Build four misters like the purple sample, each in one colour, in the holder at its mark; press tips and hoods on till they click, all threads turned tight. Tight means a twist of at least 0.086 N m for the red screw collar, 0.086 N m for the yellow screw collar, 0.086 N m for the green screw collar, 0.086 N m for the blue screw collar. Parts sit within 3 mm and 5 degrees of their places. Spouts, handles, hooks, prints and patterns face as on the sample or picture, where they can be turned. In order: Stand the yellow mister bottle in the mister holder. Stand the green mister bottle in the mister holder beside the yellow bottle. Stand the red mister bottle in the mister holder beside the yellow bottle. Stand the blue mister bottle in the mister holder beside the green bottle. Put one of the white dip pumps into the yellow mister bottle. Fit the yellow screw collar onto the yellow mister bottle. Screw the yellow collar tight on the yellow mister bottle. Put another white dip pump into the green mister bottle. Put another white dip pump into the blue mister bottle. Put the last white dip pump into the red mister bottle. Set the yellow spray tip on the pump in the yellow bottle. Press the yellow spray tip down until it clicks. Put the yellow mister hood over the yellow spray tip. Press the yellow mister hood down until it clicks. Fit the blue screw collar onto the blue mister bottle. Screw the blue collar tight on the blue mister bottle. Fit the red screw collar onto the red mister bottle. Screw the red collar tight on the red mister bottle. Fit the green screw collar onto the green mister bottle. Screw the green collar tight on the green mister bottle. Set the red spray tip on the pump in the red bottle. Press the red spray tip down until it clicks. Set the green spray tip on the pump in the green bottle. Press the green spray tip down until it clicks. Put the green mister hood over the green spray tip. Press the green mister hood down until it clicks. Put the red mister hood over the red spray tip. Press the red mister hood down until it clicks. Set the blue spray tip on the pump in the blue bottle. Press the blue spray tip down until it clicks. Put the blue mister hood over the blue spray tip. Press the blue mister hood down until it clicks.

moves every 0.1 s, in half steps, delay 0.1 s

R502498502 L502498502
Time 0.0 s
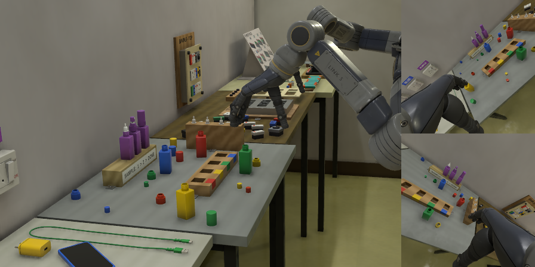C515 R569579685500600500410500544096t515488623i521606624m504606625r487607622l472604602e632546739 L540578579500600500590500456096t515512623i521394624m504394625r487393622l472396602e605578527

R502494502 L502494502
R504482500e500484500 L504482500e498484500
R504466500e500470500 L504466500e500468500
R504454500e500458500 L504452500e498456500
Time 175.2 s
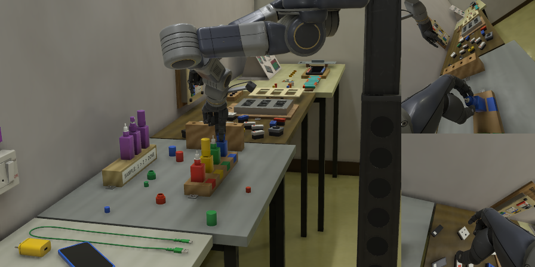C515 R503596777500600500431500572047t515504624i515589625m506543574r490540566l478539560e594516777 L519614684499600501501501400017t515469623i524437625m507437624r490460559l479460554e495532590

L501500497500536500500e500444532
L499500498500536500500e500494506
L501500497500538500500m499512495r499499499l500499499
L503500497500542500500
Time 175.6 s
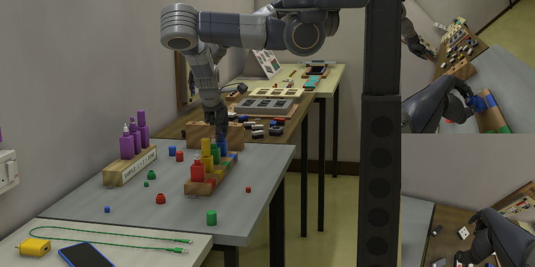C515 R504596777500600499431500572047t515504624i515589625m506543574r490540566l478539560e594516777 L518614684499600501474500403017t515469623i524437625m507437624r490459558l479459552e494521595

L503500497500544500500
L504500499500546500500t503477491r500499499
L504500499499560503500e502550518
L502502499499584503500e500546546
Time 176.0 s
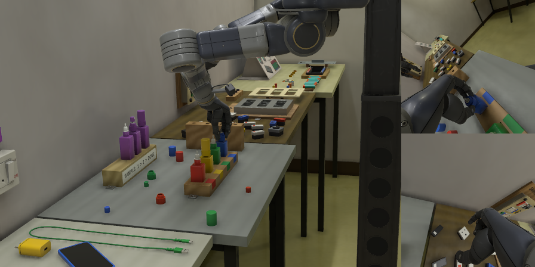C515 R503596777500600500431500572047t515504624i515589625m506543574r490540566l478539560e594516777 L519614684499600501443500418017t515469623i524437625m506437624r490458557l478458551e494535592

L501502497498598501500e499534576
L501502497498602501500
L502502499499604503500e505504601
L503502497499604503500
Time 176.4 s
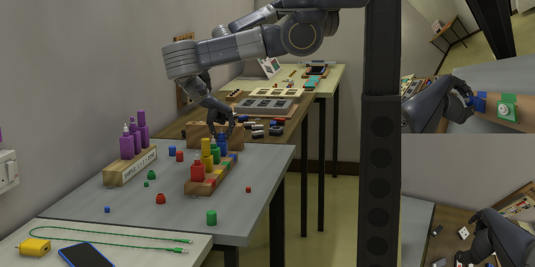C515 R503596777500600500431500572047t515504624i515589625m506543574r490540566l478539560e594516777 L519614684499600501403499477017t515469623i524437625m506437624r490458556l478458551e495542605

L503502497499604503500e519490605
L501502497499602503500
L501504496499602503500e529486590
L501504496499604503500t501477492i497512496m500511496r500499499
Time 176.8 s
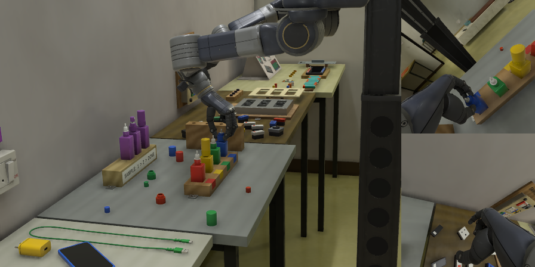C515 R503596777500600500431500572047t515504624i515589625m506543574r490540566l478539560e594516777 L519614685500600502414499551017t518469623i524436625m506438624r490458556l478458551e498541627

L499504496497590503500e528482562
L498504494497570505500t494476491i498513495m500507497
L496502495499544504500
Lt492476491i499515495m500503499
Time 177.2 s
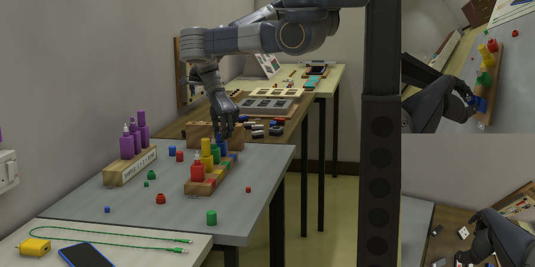C515 R504596777500600499431500572047t515504624i515589625m506543574r490540566l478539560e594516777 L520614685500600501458499591016t522469624i523435625m505442623r490457556l478458551e503538640

L496502495501506502500
hold
Lt494478492i498514496
Lt495489497i499507499m500501500
L496500495t500501500i499500500m500499500
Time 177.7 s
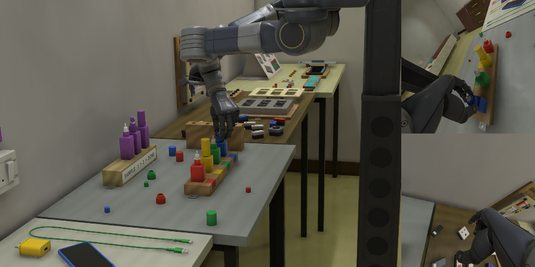C515 R503596777500600500431500572047t515504624i515589625m506543574r490540566l478539560e593516777 L519614685500600501462500592016t522469624i524435625m505442623r490457556l478458551e504537641

Lt500502500i500498500m500498500
Lt500503500i500497500m500497500
L499484498t499503500i500496500m500496500
L499460498t497507500i500493500m500489501r500501502l500501502e495476497
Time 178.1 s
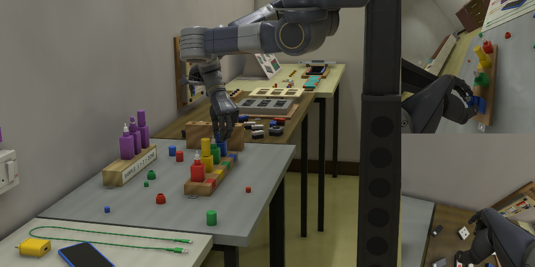C515 R503596777500600500431500572047t515504624i515589625m506543574r490540566l478539560e594516777 L519614684500600501462499592022t522472624i524432626m505439623r490457556l478458551e504537641

L497442490501494502500t495507501i500496500m501489502r500501504l501503503e489464485
L491434478500488500500t495505501i500498500r500503505l501502505e483462472
L475440455500468500500t496502500i500499500r500501506l500501503e470470440
Re498502501 L462456428500440500500l500500502e461482399
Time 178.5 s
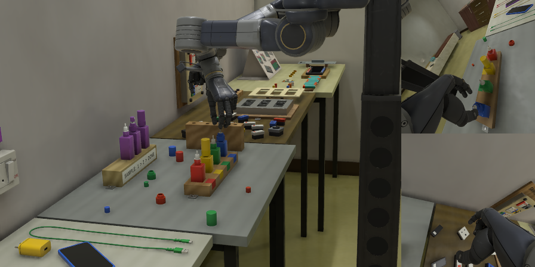C515 R504596777500600499431500572047t515504624i515589625m506543574r490540566l478539560e594516777 L517601681499600501455499589037t517480625i524427626m506428625r490460561l479461555e501530637

L451470411502422499500m500499500r500499503l500500502e462486367
L448484403501414497500t499500500r500500502e473498355
L447494401499412498500r500500502l501500502e489502354
L448502403499412498500e506504353
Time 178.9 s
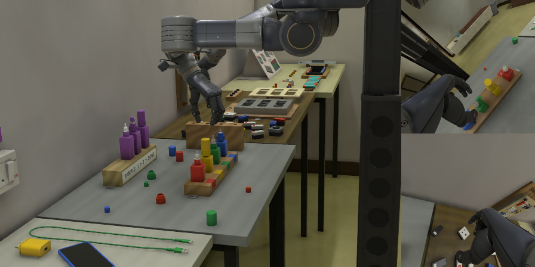C515 R503596777500600500431500572047t515504624i515589625m506543574r490540566l478539560e594516777 L506596662499600501413499549038t516480624i524427626m506427625r490459565l478461558e494527610

L448508403500414500500l500500502e521504357
L448510403500414500500l500500501e535504365
L448516403500412500500e547510372
L448520403502412499500e555512384
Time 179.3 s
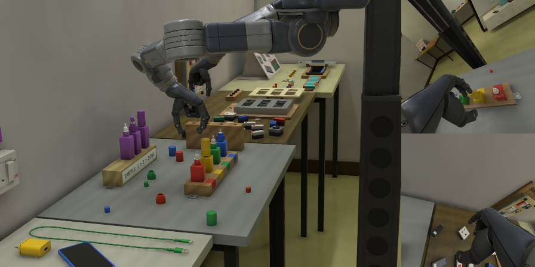C515 R503596777500600499431500572047t515504624i515589625m506543574r490540566l478539560e594516777 L493598639499600500403499475038t515480624i524426626m506427625r490459566l479461560e501528571

L449526405502414499500e563512396
L449532407500414500500e568516409
L452540410500414500500e566520424
L454548414500416500500e564524438
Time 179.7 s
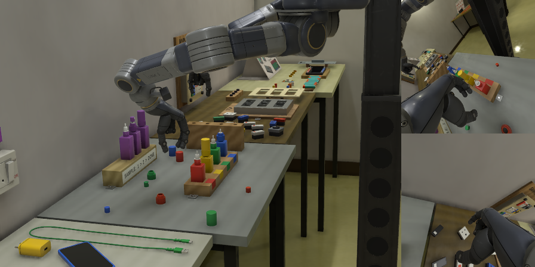C515 R503596777500600500431500572047t515504624i515589625m506543574r490540566l478539560e594516777 L482606619500600500439500421038t515480624i524426626m506427625r490459566l479461560e516532550

L463558430500434500500
L477566453500462500500
L486566477498482501500
L496562493e495534510
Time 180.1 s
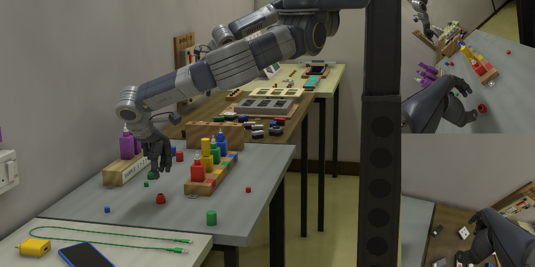C515 R503596776500600500431500572047t515504624i515589625m506543574r490540566l478539560e594516777 L476618608501600501469501405038t515480624i524426626m506427625r490459566l479461560e523538544

L502542499e491520511
L503516501
hold
hold
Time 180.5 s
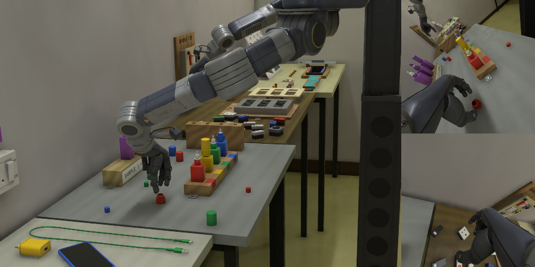C515 R503596777500600500431500572047t515504624i515589625m506543574r490540566l478539560e594516777 L475625607500600500470500405038t515480624i524426626m506427625r490459566l479461560e522543546

L502498499
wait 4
L503498501
hold
L500498500
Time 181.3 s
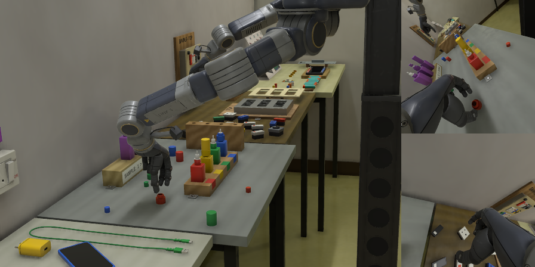C515 R503596777500600500431500572047t515504624i515589625m506543574r490540566l478539560e594516777 L475625607500600500470500405038t515480624i524426626m506427625r490459566l479461560e522543546

hold
L502498499
hold
Le510526499
Le519552500
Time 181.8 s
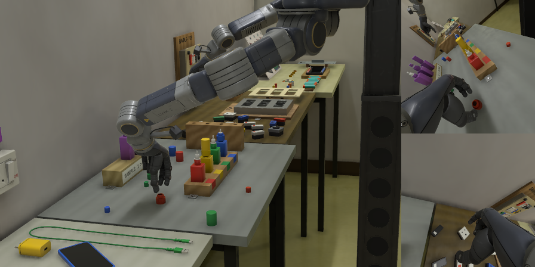C515 R503596777500600500431500572047t515504624i515589625m506543574r490540566l478539560e594516777 L475625607500600500470500405038t515480624i524426626m506427625r490459566l479461560e522543546

Le520558504
Le519554507
Le518554511
Le512540511
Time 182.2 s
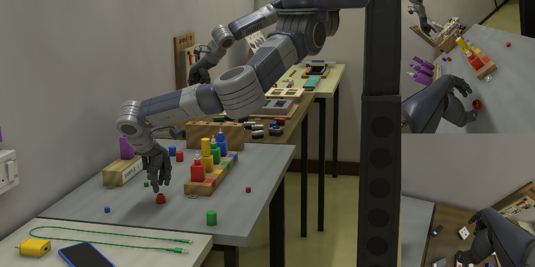C515 R503596777500600500431500572047t515504624i515589625m506543574r490540566l478539560e594516777 L475625607500600500470500405038t515480624i524426626m506427625r490459566l479461560e527554546

hold
hold
hold
L500514500t500498500i500502500
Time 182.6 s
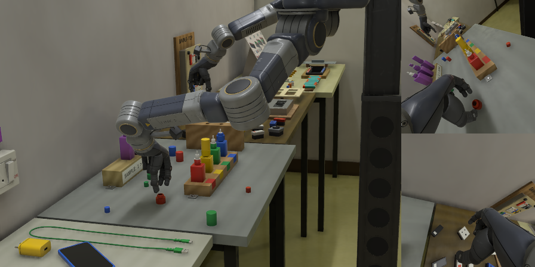C515 R503596777500600500431500572047t515504624i515589625m506543574r490540566l478539560e594516777 L475625607500600500470500405038t515480624i524426626m506427625r490459566l479461560e529559547

L498528501t500493499i499504499m500503499r500500499l500500499
L501532502t500499500i500501500m500501500r500501500l501500500
L500530500t500502500
L502524499r500500501l500500501
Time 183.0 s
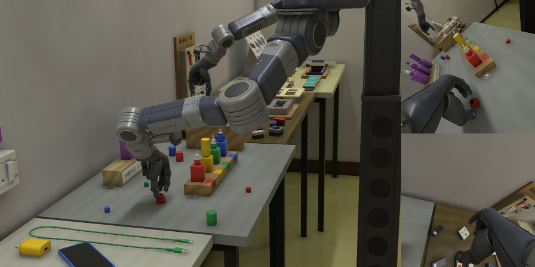C515 R503596777500600500431500572047t515504624i515589625m506543574r490540566l478539560e594516777 L475630608500600500470500405032t515476624i523429625m506429625r490460565l479461559e529562549

L502516499
hold
hold
hold
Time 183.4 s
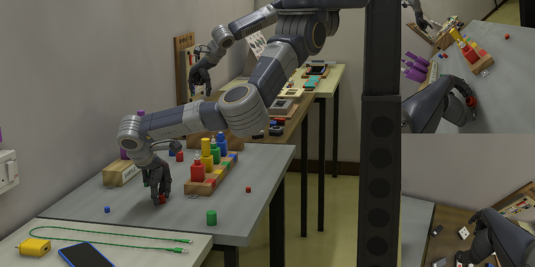C515 R503596777500600500431500572047t515504624i515589625m506543574r490540566l478539560e594516777 L475634608500600500470500405036t515479624i524428626m506428625r490460566l478461560e529564550

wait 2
L502502499t500492500i500509500m501508500
L504502499t500488500i500512500m501511500
L504502501i500506500m500510500
Lt500499500i500502499
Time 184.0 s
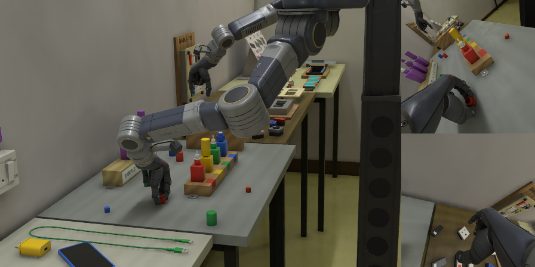C515 R503596777500600500431500572047t515504624i515589625m506543574r490540566l478539560e594516777 L475634608500600500470500405020t515472625i524436626m507436626r490460566l479461560e529564550

L502500499t501497499i499504499m500501499r500500499l500500499
L502496499t501492497i499506498m500502498r500500497l501500497
L504478499500496500500t501490497e503488491
L508456499500484500500i499506499m500504499r500500497l501499497e514482479
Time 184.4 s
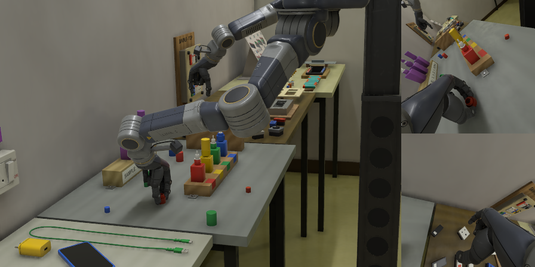C515 R503596777500600500431500572047t515504624i515589625m506543574r490540566l478539560e594516777 L475634608500600500470500404020t515472624i524437625m506437625r490460564l479461558e529564550

L517444501500460500500t501491498r500500497l501500497e545484463
L526444502501436502500r500500497l500500498e573488452
L536446501501422502500r500500497l500500498e587486451
L542450506502418499500t501490498m499505498r500500497l500500498e587480457
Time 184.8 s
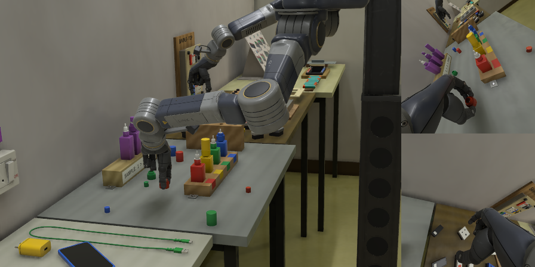C515 R503596777500600500431500572047t515504624i515589625m506543574r490540566l478539560e594516777 L479622608499600499506499400019t515471624i524437626m507437625r490460561l479461555e538560542

L545454509502420499500t501489498i499507498l500499498e581484470
L544460513501424497500t502487497m500506498r500499498l500499498e572500483
L545462515501424497500m500505498e560516498
L543464518500424500500r499499498l500499499e549536509
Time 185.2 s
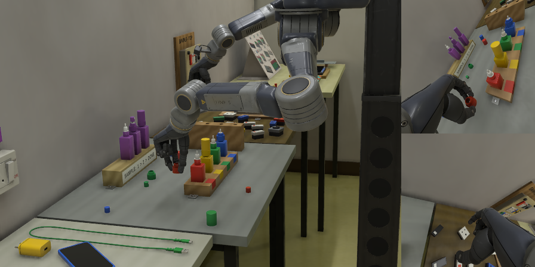C515 R503596777500600500431500572047t515504624i515589625m506543574r490540566l478539560e594516777 L488613610500600500561500421018t515471624i524438626m506437625r491459558l479460552e557558535

L542464520500424500500r499499499l500499499e534560527
L544464526500418500500
L539464530500416500500i498508498r500498499l500499499
L528468535500422500500
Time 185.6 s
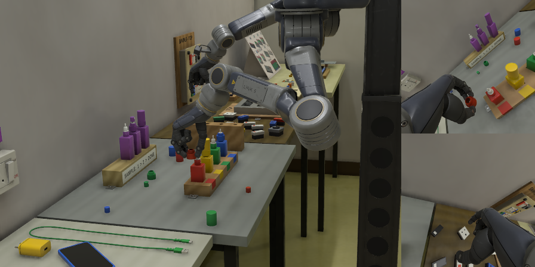C515 R503596777500600500431500572047t515504624i515589625m506543574r490540566l478539560e594516777 L498605615500600501595500469018t515471624i524438626m506437625r490458557l478459551e565570540

L520474538499428498500
L512486536499442498500
L503494537497458499500e447562611
L500502534497468499500e498570625
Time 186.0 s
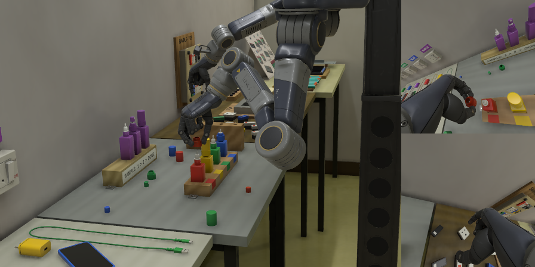C515 R503596777500600500431500572047t515504624i515589625m506543574r490540566l478539560e593516777 L500599624499600501598501520018t515471624i524438626m506437625r490457556l478458551e547591567

L505516522499480498500e534554592
L503524510497492499500e532524536
L498516501
L499506498500500500500
